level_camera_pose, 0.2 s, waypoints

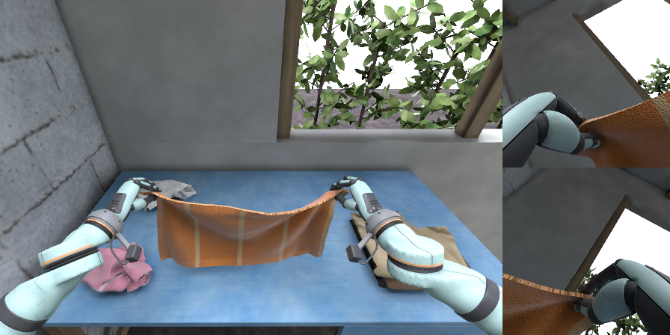R 196 360 432, -34 54 77, 0 -82 58, 0, tips 14 37 103, 17 46 105, 1 45 105. L -222 359 432, 34 54 77, 0 82 -58, 0, tips 13 -33 105, 18 -42 106, 2 -44 107. Base. Head 0 32. Camera 1490, 0 56 83, 100 0 0
R549590358466554577500418558000t500500500i500500500m500500500 L445590358534554577500582442000t500500500i500500500m500500500 B500500500 E500500

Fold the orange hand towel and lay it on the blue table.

R549590358466554577500419558000t505536475i498473484m504487492 L444590358535554576500581442000t506457470i496529482m503517489 E501500
